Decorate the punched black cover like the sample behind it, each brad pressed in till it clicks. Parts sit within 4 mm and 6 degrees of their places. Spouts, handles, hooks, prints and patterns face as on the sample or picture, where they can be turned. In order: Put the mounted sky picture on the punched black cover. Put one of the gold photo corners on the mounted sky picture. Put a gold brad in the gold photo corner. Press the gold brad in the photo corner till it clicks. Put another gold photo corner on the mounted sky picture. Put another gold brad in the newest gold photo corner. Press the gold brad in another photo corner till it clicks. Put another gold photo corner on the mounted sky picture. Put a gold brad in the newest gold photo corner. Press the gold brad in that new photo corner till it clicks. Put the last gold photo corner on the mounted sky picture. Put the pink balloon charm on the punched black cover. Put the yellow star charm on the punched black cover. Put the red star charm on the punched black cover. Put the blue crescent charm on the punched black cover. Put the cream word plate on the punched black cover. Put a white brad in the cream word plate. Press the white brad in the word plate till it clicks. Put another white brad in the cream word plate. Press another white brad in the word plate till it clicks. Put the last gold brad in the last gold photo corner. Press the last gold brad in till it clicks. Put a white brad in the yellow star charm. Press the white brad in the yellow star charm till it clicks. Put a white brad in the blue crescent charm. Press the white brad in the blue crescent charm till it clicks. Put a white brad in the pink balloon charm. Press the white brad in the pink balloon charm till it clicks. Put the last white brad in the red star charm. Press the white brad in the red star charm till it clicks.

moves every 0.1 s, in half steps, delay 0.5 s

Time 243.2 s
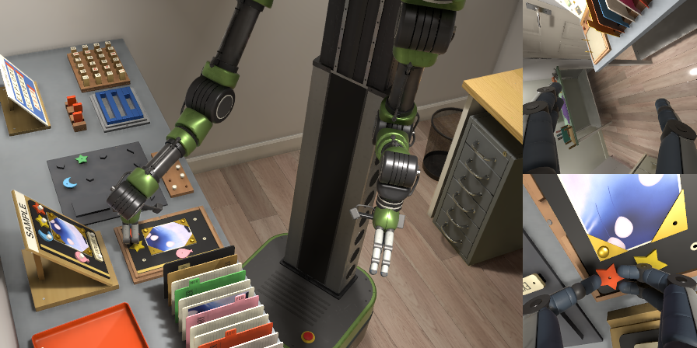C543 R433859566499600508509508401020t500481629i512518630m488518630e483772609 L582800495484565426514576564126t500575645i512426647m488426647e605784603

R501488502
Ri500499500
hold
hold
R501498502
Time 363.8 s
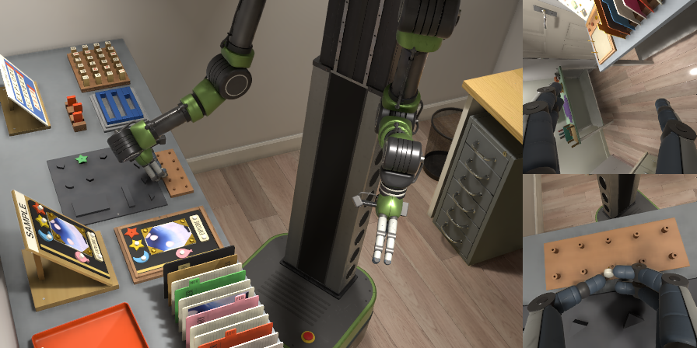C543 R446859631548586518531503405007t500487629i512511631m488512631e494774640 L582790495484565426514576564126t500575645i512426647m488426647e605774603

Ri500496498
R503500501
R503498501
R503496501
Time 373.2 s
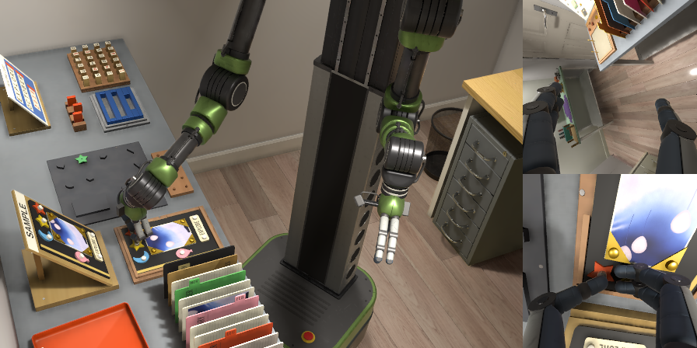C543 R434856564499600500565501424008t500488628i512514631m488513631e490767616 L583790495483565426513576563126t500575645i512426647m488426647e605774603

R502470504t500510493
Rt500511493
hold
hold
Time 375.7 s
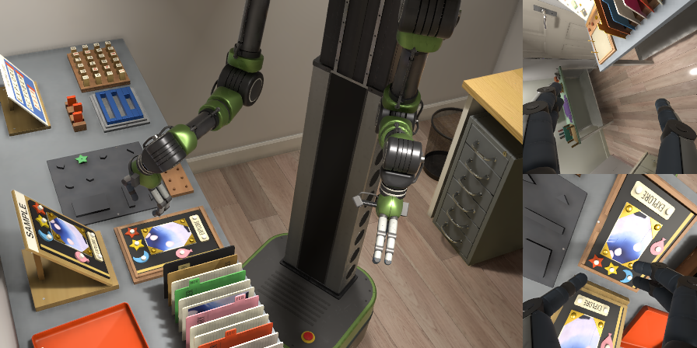C543 R444828566500600500584500447060t500461638i512538638m488538638e502774631 L582790495484565426514576564126t500575645i512426647m488426647e605774603

hold
hold
hold
hold
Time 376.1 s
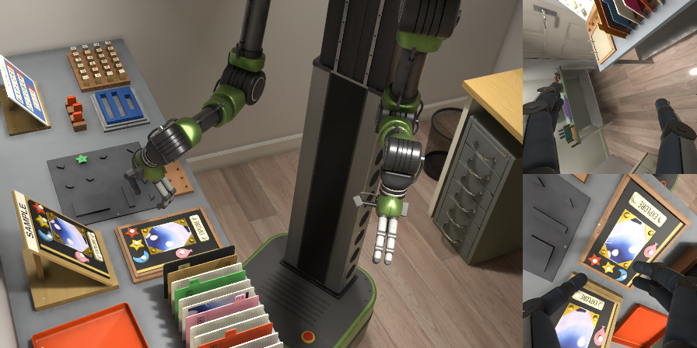C543 R446824566500600500587500451060t500461638i512538638m488538638e504775633 L582790495484565426514576564126t500575645i512426647m488426647e605774603

hold
hold
hold
hold
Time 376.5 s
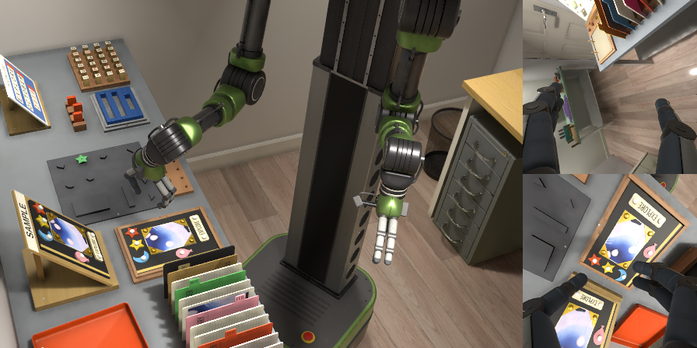C543 R446823566500600500587500451060t500461638i512538638m488538638e504775633 L582790495484565426514576564126t500575645i512426647m488426647e605774603

hold
hold
hold
hold
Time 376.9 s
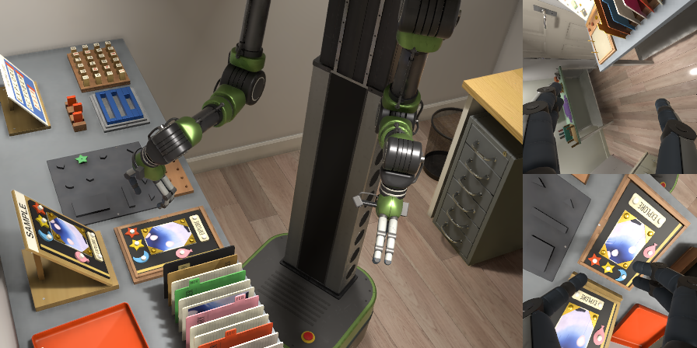C543 R446823567500600500587500451060t500461638i512538638m488538638e504775633 L582790495484565426514576564126t500575645i512426647m488426647e605774603

done
